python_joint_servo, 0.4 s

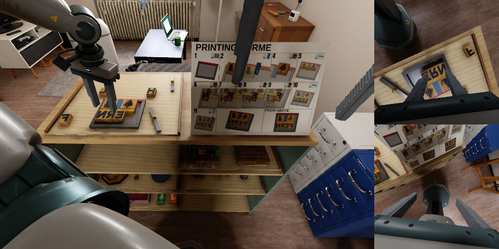R joints 127 11 -75 106 -49 98 -77, 359 42 333, 0 0 -100, 0 -100 0, 128. L joints 5 129 -24 129 -72 61 42, 335 542 80, -8 12 -99, -30 94 14, 56. Torso joints 627. Base. Camera 120 46 472, 56 38 -73, 56 -83 0
right.servo_j([2.212, 0.184, -1.310, 1.846, -0.853, 1.710, -1.340])
right.gripper.move(0.128)
left.servo_j([0.090, 2.246, -0.423, 2.256, -1.256, 1.073, 0.733])
left.gripper.move(0.056)
torso.move(0.627)
base.move(0.000, 0.000, 0.000)

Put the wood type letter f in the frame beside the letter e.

right.servo_j([2.211, 0.186, -1.311, 1.847, -0.854, 1.712, -1.342])
left.servo_j([0.511, 2.222, -0.842, 2.164, -1.250, 1.130, -0.265])
base.move(0.000, 0.000, -0.001)
